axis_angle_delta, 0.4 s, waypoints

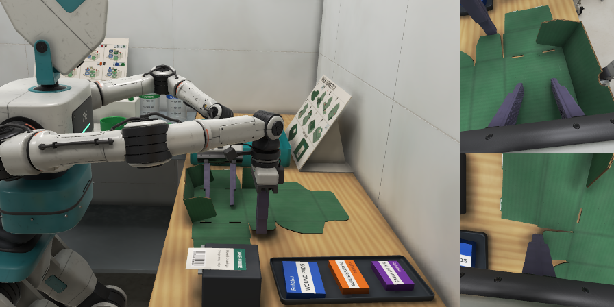R 590 -173 28, 0 -3 -100, 2 100 -3, 0. L 497 -4 19, -2 -61 -79, -100 3 0, 56. Camera 431 -1148 564, 7 94 -33, 100 -7 3

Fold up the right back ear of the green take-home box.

right position: 0.0 1.6 1.3; rotation: 0.98 0.12 0.12 1.6
left position: -0.1 -0.2 -1.7; rotation: 0.75 -0.06 -0.66 0.9
